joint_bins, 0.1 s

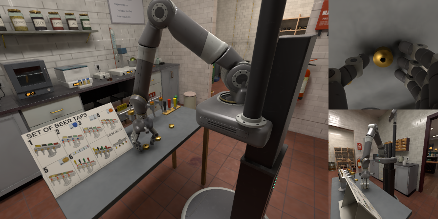R joints -35 45 -4 118 4 19 -44, 444 240 835, 1 0 -100, 45 89 0, 51, tips 0 -38 176, 30 36 178, 0 36 178, -30 35 178. Torso joints 846. Base. Camera -190 668 1392, 66 -62 -42, -70 -71 -6

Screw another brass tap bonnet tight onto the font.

128 129 128 128 128 127 128 86 128 128 128 128 128 128 128 128 128 128 128 128 128 128 128 128
